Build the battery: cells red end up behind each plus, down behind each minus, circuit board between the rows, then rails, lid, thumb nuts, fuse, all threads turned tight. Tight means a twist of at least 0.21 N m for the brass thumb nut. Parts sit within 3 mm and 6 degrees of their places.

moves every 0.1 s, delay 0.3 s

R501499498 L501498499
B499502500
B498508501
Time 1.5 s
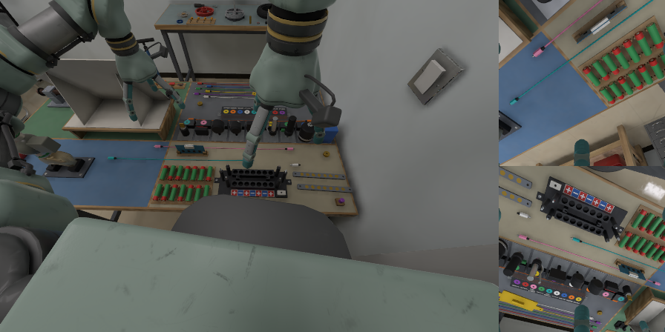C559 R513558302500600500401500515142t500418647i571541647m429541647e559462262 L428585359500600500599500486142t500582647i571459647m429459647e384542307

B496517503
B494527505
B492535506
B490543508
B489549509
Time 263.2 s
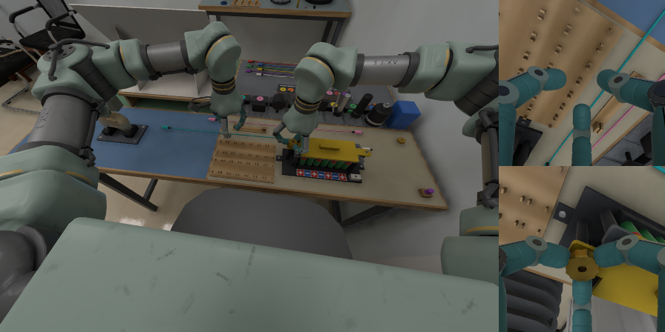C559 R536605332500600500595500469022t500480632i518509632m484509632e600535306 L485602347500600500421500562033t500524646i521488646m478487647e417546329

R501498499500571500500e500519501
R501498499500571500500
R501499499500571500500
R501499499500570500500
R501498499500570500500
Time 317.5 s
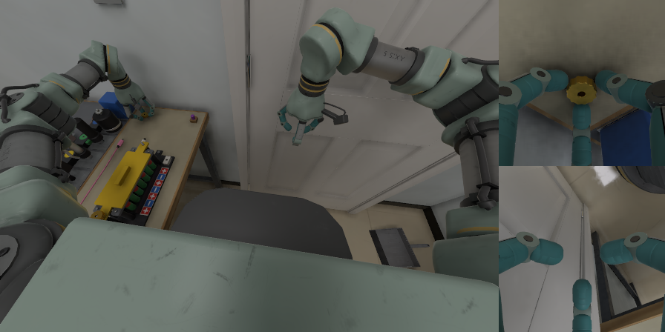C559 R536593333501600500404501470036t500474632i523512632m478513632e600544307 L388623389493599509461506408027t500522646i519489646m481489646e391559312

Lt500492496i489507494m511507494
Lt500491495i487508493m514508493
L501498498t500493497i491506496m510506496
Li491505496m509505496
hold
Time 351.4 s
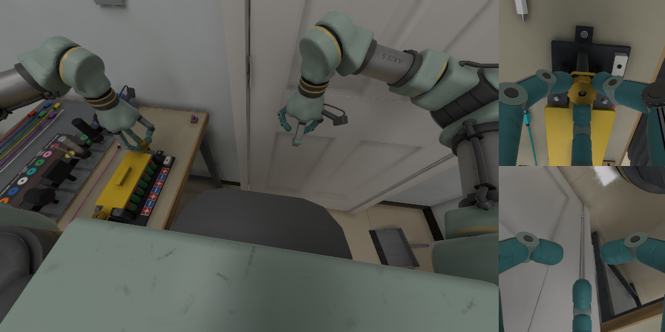C559 R536593333501600500404501470036t500474632i523512632m478513632e601545307 L415602333500600500593500537022t500519646i516491646m483490646e366545282

L501497497499536500500
L501498497500529500500i485512491m519508490
L501498497500520500500
L501498497500514500500i487516490m521505490
L501498498500512500500
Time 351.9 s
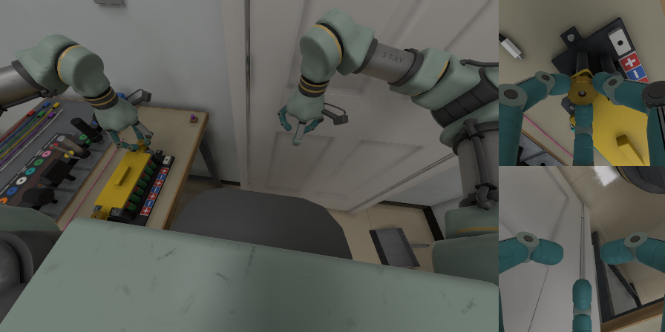C559 R536593333501600500404501470036t500474632i523512632m478513632e600545307 L415601333500600500596500472022t500519646i514488646m482493646e366543282

L501498498500512500500t499487494i488518490m521503490
L501498499500499500500
Lt499487494i488519490m522502490
hold
hold
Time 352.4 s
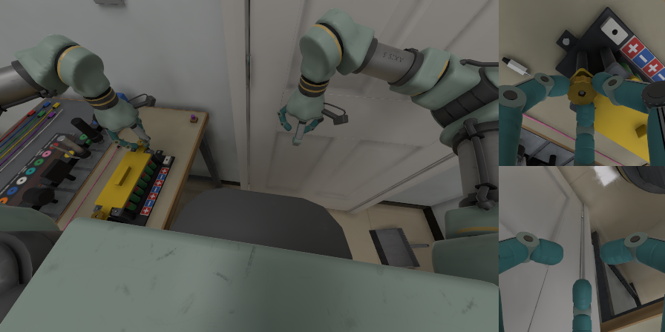C559 R536593333501600500404501470036t500474632i523512632m478513632e600545307 L415602333500600500588500453022t500519646i514487646m482494646e366543282

Lt499487494i488519489
hold
L501497499t499487494i488520489m522502490
L501496499
L501495499
L501496499
L501498499
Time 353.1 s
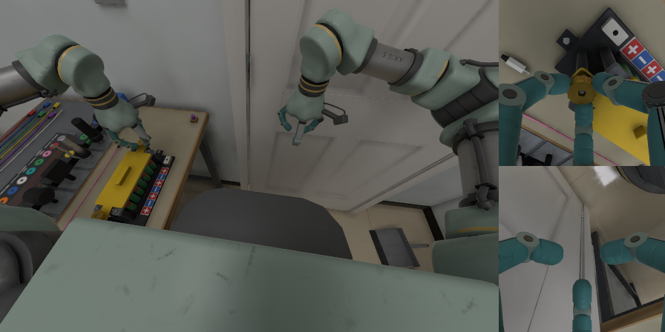C559 R536593333501600500404501470036t500474632i523512632m478513632e601545307 L415602333500600500590500457022t500519646i516489646m483492646e366543282

L502501499t499486494i488520489m521501490
hold
Lt499489496i488515492m517503493
L501499499t500496499i496506498m507501498
L500498499500499500500t500502500i499497500m500501500
L500497499500486500500t500503500i500496500m499500500
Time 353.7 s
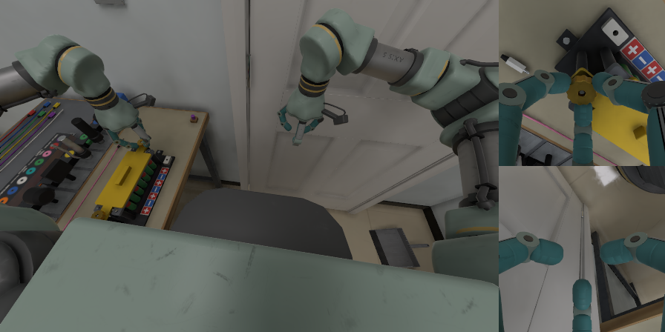C559 R536593333501600501404501470036t500474632i523512632m478513632e601545307 L415602333500600500590500457022t500518646i518492646m483491646e366543283

L500497499500470500500t500504500i501496500m498499500
L501497498500458500500t500504500i502496500m497498500
L501498498500455500500t500497501i497502500m502499500
L501499498500454500500i496503500m502499500
L501500499500456500500m502499500
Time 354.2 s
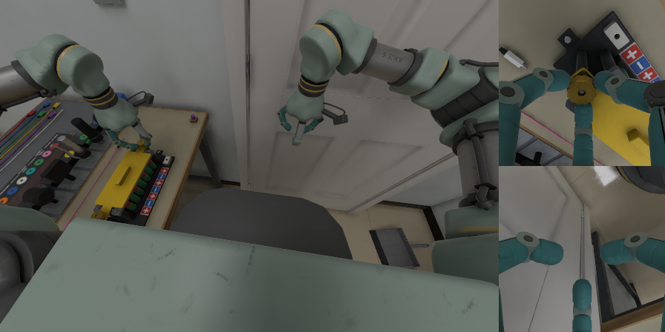C559 R536593333501600500404501470036t500474632i523512632m478513632e600545307 L415601333500600500596500472027t500522646i519489647m481491647e366543282

L501499499500469500500t500499499i498501499m502501499
L501499498500484500500t500494497i492504496m508505496
Lt500489495i485507492m514509493
Lt500488494i482507491m515510492
Lt500490496i484505493m512508494
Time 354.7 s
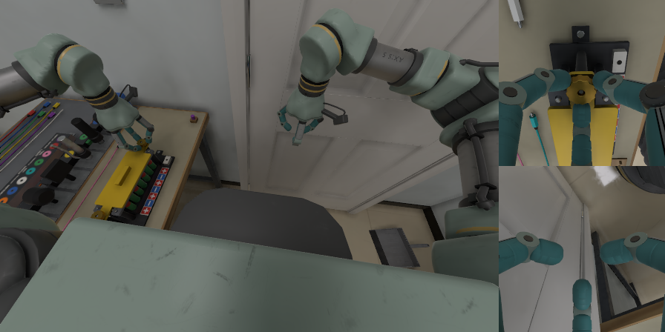C559 R536593333501600500404501470036t500474632i523512632m478513632e600545307 L415601333500600500592500540025t500520647i518491647m482489647e366544282

Lt500489495i482505492m513509493
Lt500487494i481506490m515510492
L501498498500501501500t500485493i478508488m518511490
L501498498500508501500t500484492i476509487m519512489
L501498498500516500500
L501498499500522500500m519512488
L501498498500524500500m520511488
L501498498500525500500m522510488
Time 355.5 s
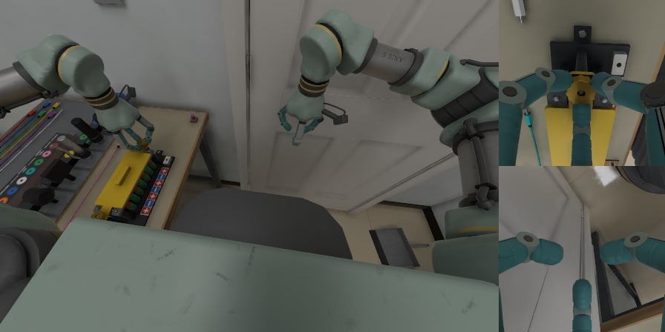C559 R536593333501600500404501470036t500474632i523512632m478513632e600545307 L415602333499600500593500537022t500518646i517491646m483491646e366544282

L501498497500525500500i480512488m523508488
L501498497500525500500
L501498497500525500500i483516488m525505488
L500498498500520500500i483518487m525503488
L500497498500515500500i484520487m526501488
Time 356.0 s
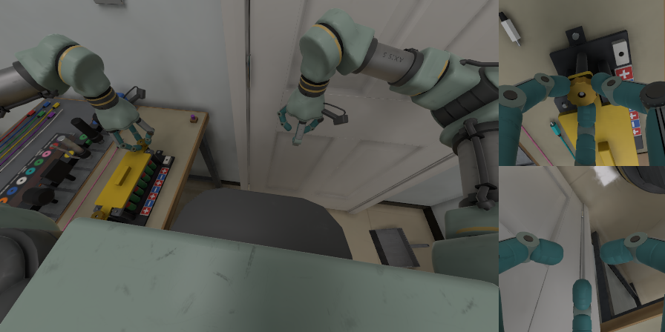C559 R536593333501600500404501470036t500474632i523512632m478513632e600545307 L415602333500600501600500501022t500518646i513487646m481495646e366544282

L500497499500511500500
L501498499500510500500i485522487m526499488
L501498499500509500500
L501497499500509500500i486524487m527498488
L500497499500509500500
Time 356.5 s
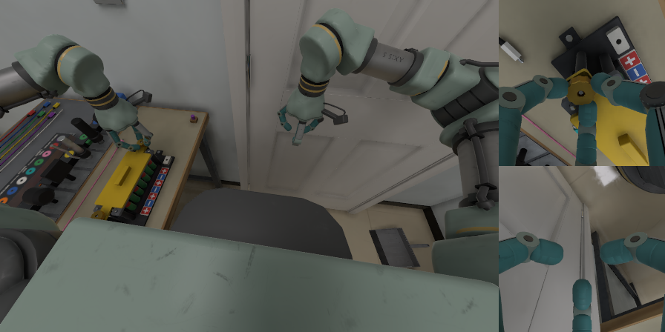C559 R536593333501600500404501470036t500474632i523512632m478513632e600545307 L415602333500600500597500476021t500518646i513485646m481496646e366544282

L500498499500509501500i487525486m527497488
L501498499500499500500
Li487525486m527497488
hold
Lt499484492i486526486
